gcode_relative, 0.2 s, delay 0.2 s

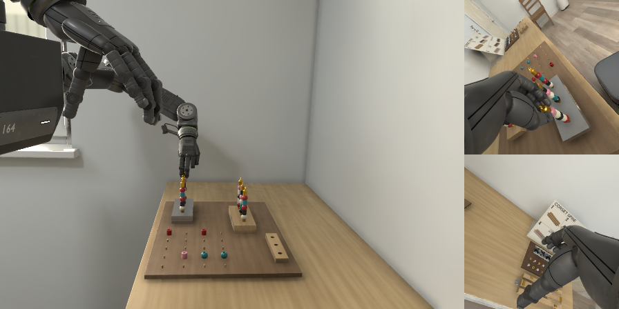R 434 -307 378, 0 0 -100, 100 0 0, 81, tips 13 -10 103, 18 89 104, 3 90 105, -11 90 102, -24 88 86. L 367 386 126, 0 -1 -100, -25 97 -1, 7, tips 13 -29 104, 20 -49 105, 5 -49 105, -8 -33 49, -18 -33 44. Base. Camera 608 -711 416, -8 98 -20, 100 9 3

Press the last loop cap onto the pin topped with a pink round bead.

T2 G91 G1 X0.0 Y0.0 Z0.0 A0.0 B0.0 C0.0 S14.9
T2 M100 (index) -0.1 -1.4 0.0
T2 M100 (middle) 0.0 -0.9 0.0
T2 M100 (ring) 0.1 0.0 2.9
T2 M100 (little) -0.6 1.0 3.1
